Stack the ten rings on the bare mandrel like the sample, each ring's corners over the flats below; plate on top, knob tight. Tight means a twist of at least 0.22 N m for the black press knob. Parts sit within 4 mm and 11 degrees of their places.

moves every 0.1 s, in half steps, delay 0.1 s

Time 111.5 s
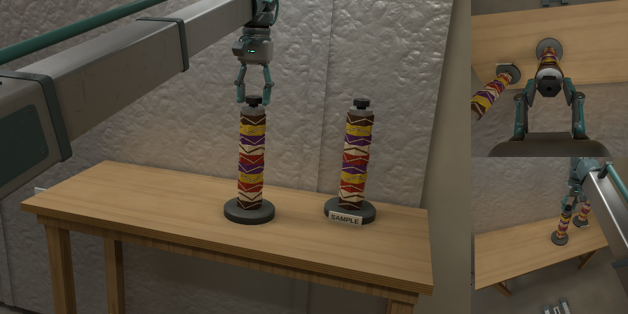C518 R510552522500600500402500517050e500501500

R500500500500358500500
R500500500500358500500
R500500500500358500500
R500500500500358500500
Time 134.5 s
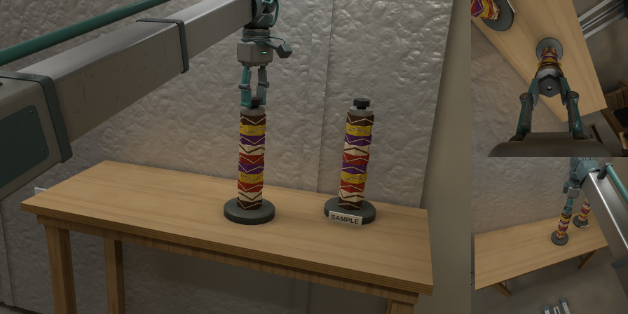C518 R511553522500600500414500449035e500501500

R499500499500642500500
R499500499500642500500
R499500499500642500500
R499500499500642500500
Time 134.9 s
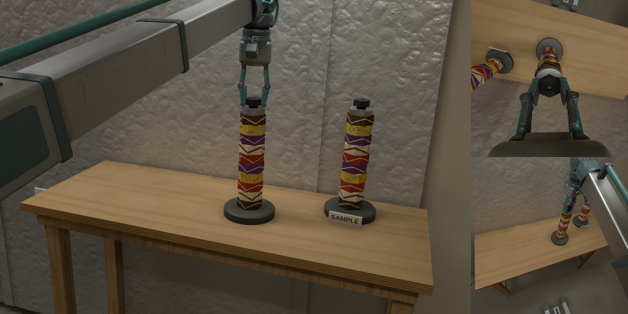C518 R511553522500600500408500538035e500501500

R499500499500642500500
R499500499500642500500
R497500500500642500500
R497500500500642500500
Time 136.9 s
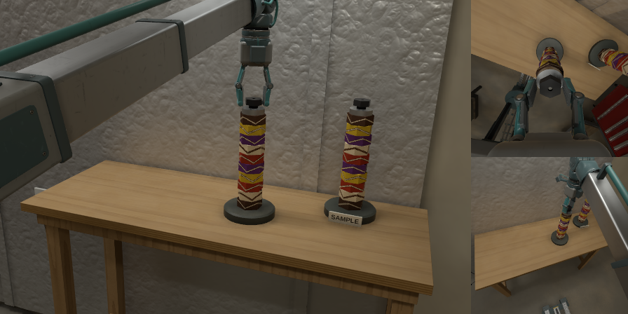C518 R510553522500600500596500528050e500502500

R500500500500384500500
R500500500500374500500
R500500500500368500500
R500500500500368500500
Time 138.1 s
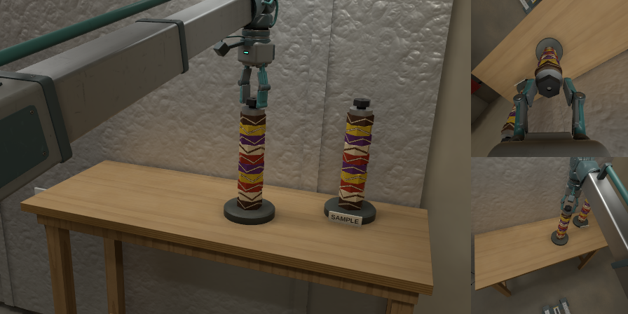C518 R510553522500600500425500566050e500502500

R500500500500368500500
R500500500500368500500
R500500500500368500500
R500500500500370500500
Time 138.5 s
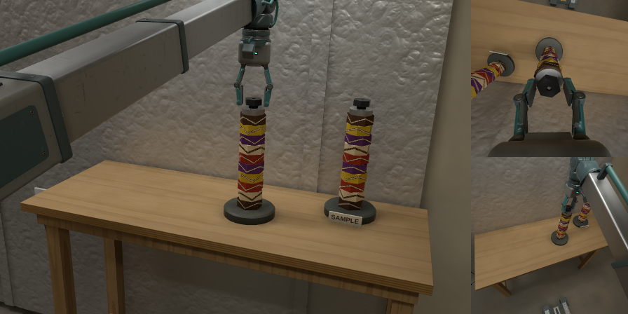C518 R510553522500600500400500496050e500502500

R500500500500370500500
R500500500500368500500
R500500500500368500500
R500500500500368500500
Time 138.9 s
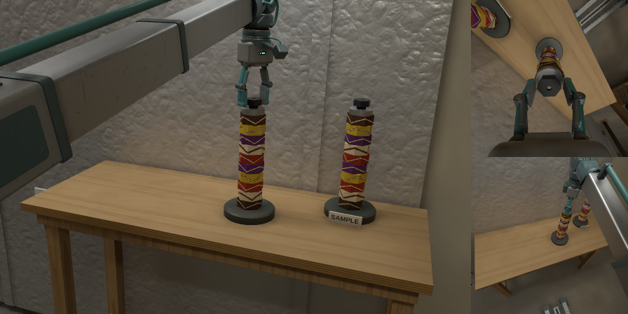C518 R510553522500600500438500422050e500502500

R500500500500368500500
R500500500500368500500
R500500500500370500500
R500500500500378500500
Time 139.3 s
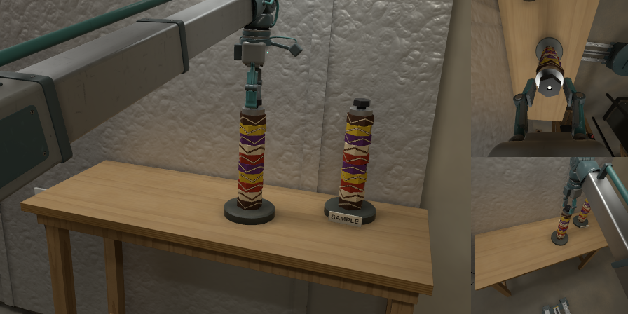C518 R510553522500600500500500400050e500502500

R500500500501390499500
R500500500501420499500
R500500500500450500475
R500500500500476500500
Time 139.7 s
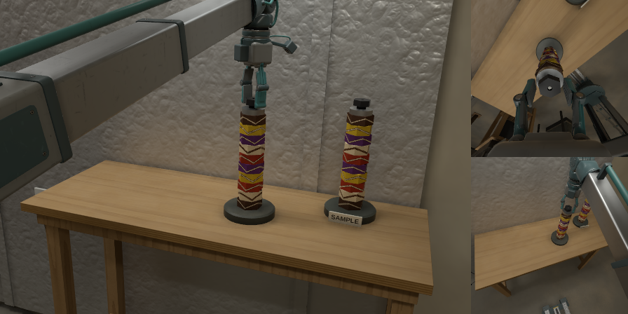C518 R510553522500600500556500417050e500502500

hold
R500500500500496500500
hold
hold
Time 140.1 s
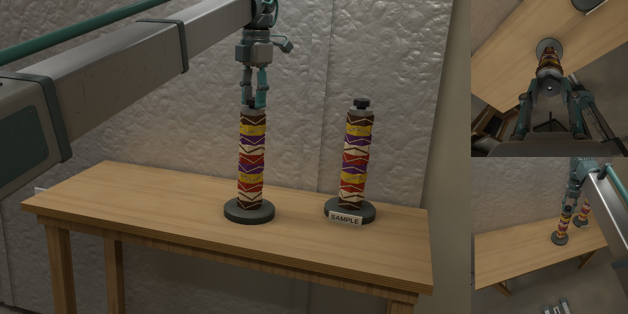C518 R511553522500600500562500421036e500502500

hold
hold
hold
R500500500500534500500
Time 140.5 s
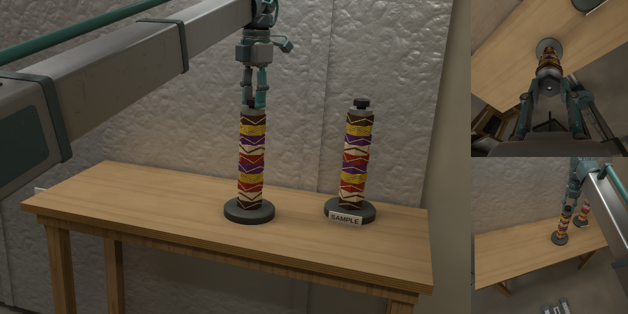C518 R511553522500600500562500421035e500502500

R500500500500568500500
R500500500500606500500
R500500500500626500500
R499500501500638500500
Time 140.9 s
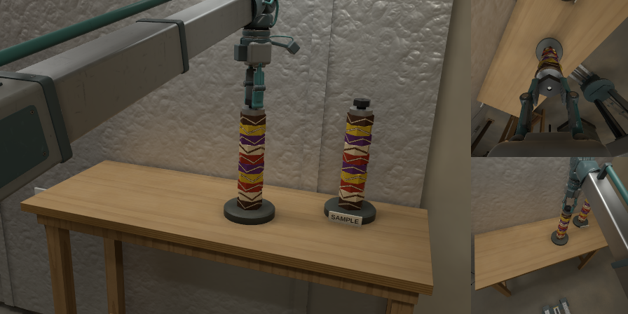C518 R511553522500600500507500400035e500502500

R497500500500642500500
R497500500500642500500
R499500499500642500500
R500500500500642500500
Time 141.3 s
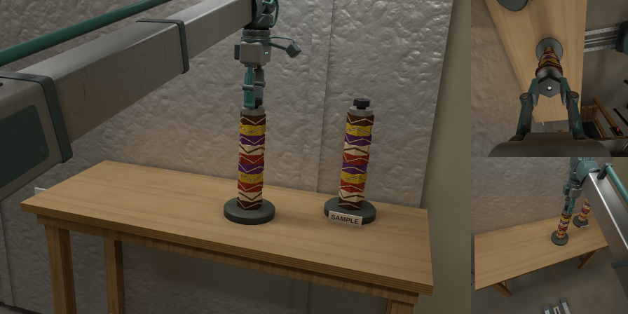C518 R511553522500600500439500421035e500502500

R500500500500644500500
R499500499500644500500
R499500499500644500500
R497500500500642500500
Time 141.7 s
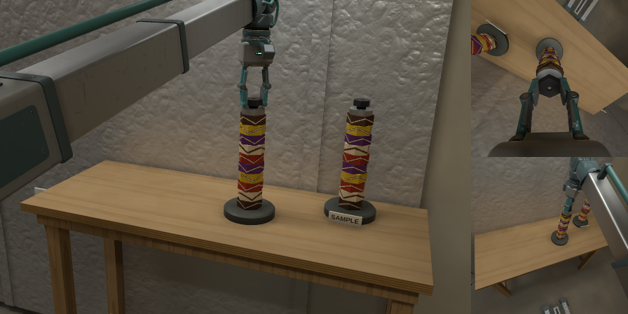C518 R511553522500600500400500502035e501502500

R499500499500642500500
R499500499500644500500
R499500499500644500500
R499500499500644500500
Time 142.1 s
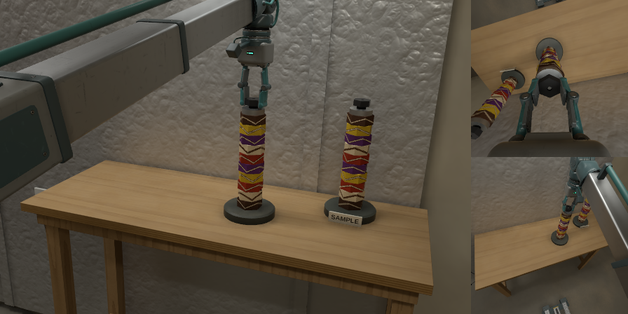C518 R511553522500600500433500575035e501502500

R497500500500644500500
R497500500500644500500
R497500500500644500500
R497500500500642500500
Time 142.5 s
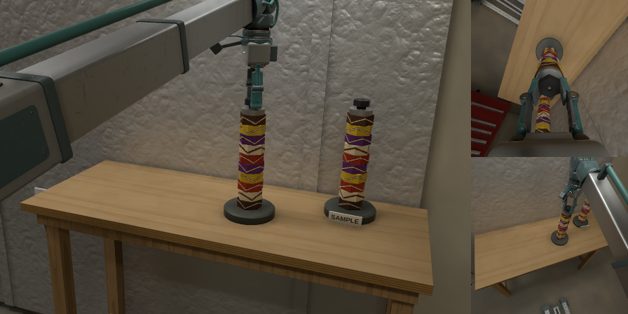C518 R511553522500600500500500600035e500502499

R497500500500640500500
R497500500500630500500
R497500500500618500500
R497500500500600500500
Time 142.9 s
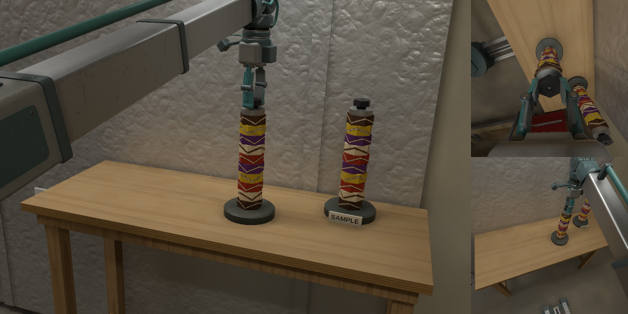C518 R511553522500600500569500572035e500502499

R497500500500582500500
R499500501500564500500
R499500501500550500500
R499500501500540500500
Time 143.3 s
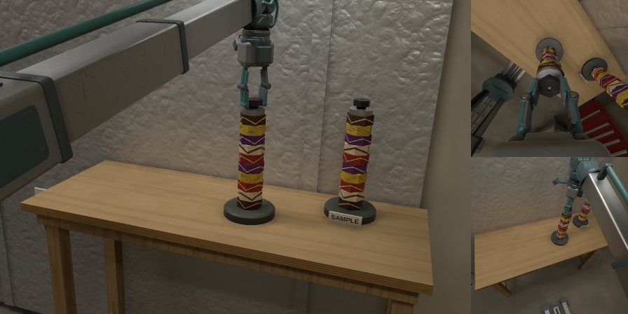C518 R510553522500600500593500536035e500502500

R500500500500536500500
R500500500500536500500
R500500500500534500500
R500500500500526500500
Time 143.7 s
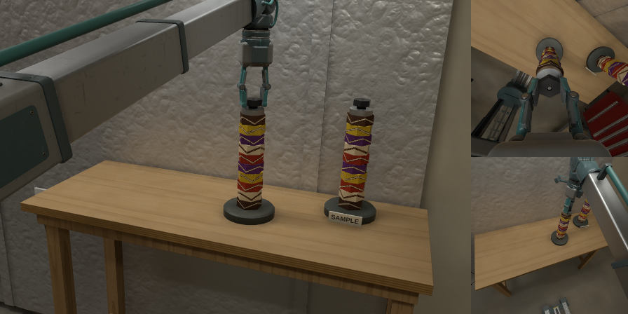C518 R510553522500600500598500521035e500502500

hold
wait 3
R500500500500506500531
hold
hold
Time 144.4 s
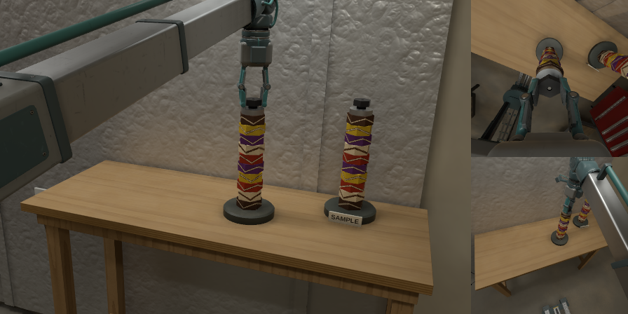C518 R510553522500600500599500515036e500502500

hold
hold
hold
hold
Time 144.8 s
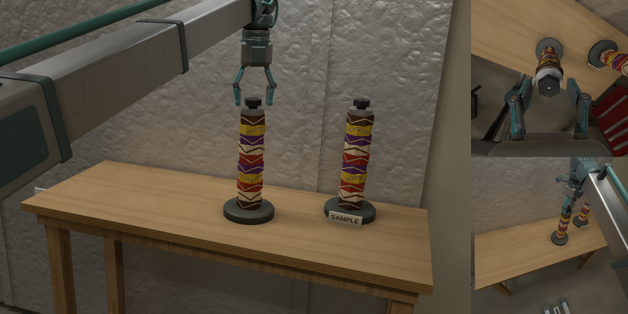C518 R510553522500600500599500513067e500502500

hold
R500490500
R499472499
R496452490
R491440478
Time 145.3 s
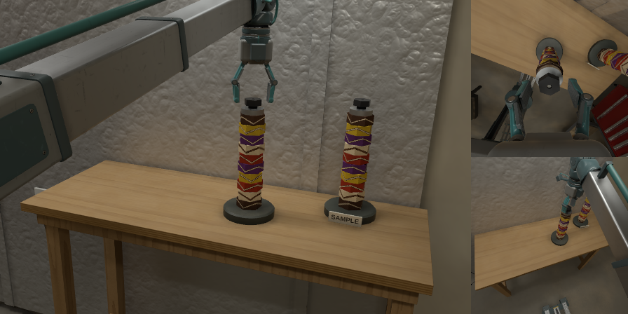C518 R510550522500600500599500513067e500498499

R480442455
R467452429
R458466408
R452480398
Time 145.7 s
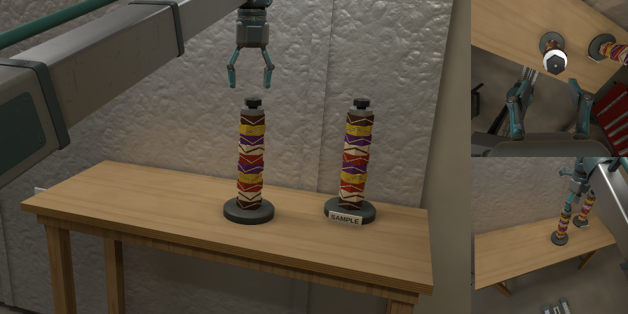C518 R506541512500600500599500513067e496491490

R457488406
R466496425
R478500452
R490500477
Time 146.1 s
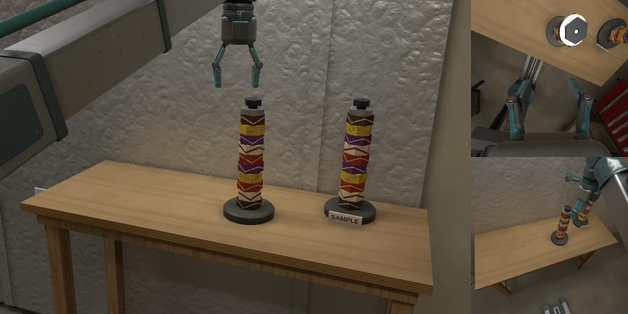C518 R499540498500600500599500513067e489490476

hold
hold
R500500500
hold
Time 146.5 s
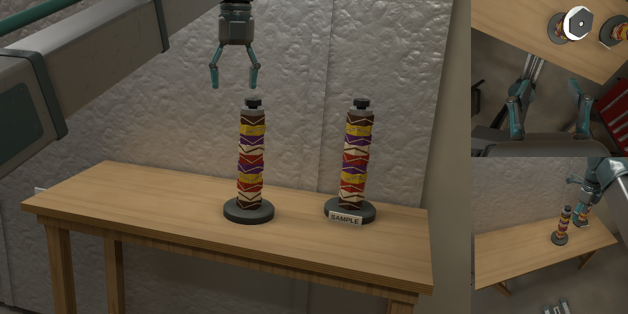C518 R499540497500600500599500513067e489490475

hold
hold
hold
hold
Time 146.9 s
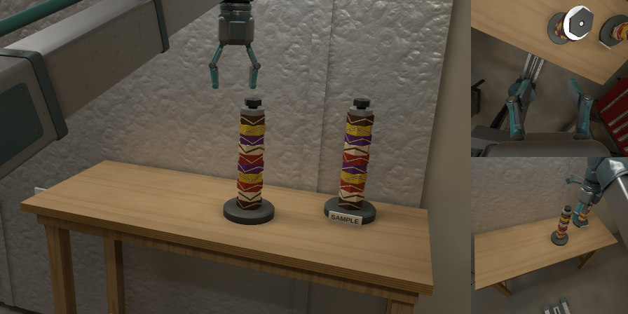C518 R499540497500600500599500513067e489490475

hold
hold
hold
hold
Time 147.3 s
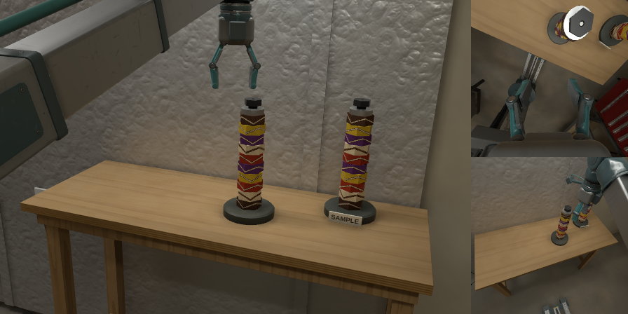C518 R499540497500600500599500513067e489490475

done
